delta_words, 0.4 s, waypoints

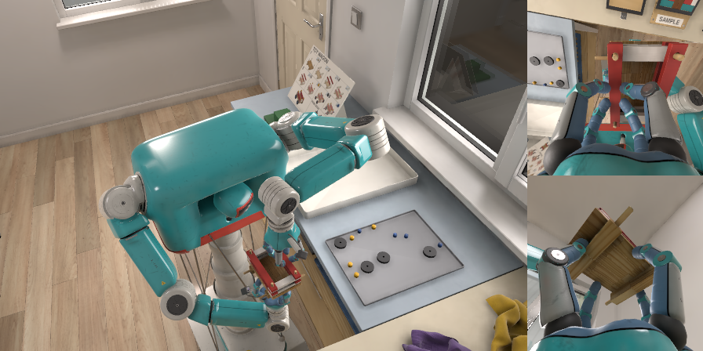R -32 900 591, 0 -100 1, 48 -1 -88, 93, tips 0 -53 123, 39 0 123, 0 53 123, -41 0 124. L -3 844 607, 2 100 -1, -28 -1 -96, 22, tips 0 17 122, 18 0 123, 0 -18 122, -17 0 122. Base. Camera 1203, -4 68 73, 100 6 0

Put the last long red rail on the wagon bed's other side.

R right 0 tipaway 0 close 15t500539492i451506469m500445478r550506470 L right 0 tipaway 0 open 4t500503500i503500500m500497500r497500500 B500500500
